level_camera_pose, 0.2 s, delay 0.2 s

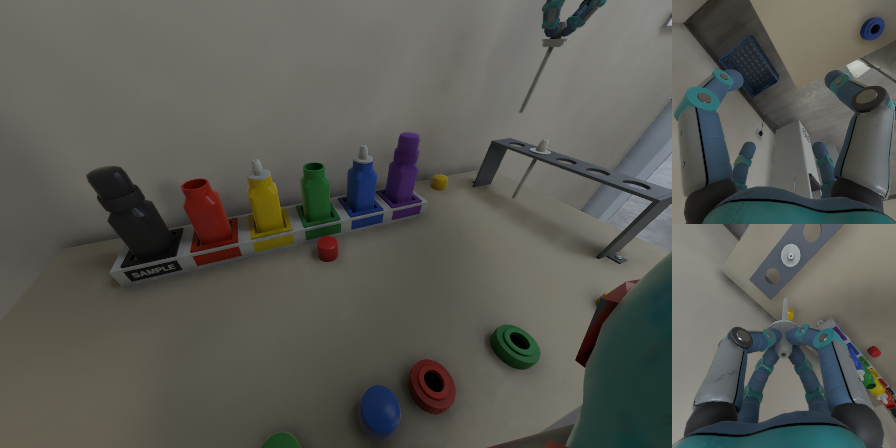R 429 -30 567, 0 100 2, -94 1 -34, 12, tips 0 -12 122, 12 0 122, 0 13 122, -13 0 122. L -425 9 -57, 0 100 -1, 81 1 59, 100, tips 0 57 123, 57 0 123, 0 -57 123, -57 0 123. Base. Head -36 38. Camera 335, 0 62 79, 100 0 0
R607493392500600502406501466012t500500500i500500500m500500500r500500500 L394502236500600499581501559100t500500500i500500500m500500500r500500500 B500500500 E500500

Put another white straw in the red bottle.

R577491381500600502406501466000t500509495i487500493m500486492r515500492 Li500500499m500500499r500500499 E500499
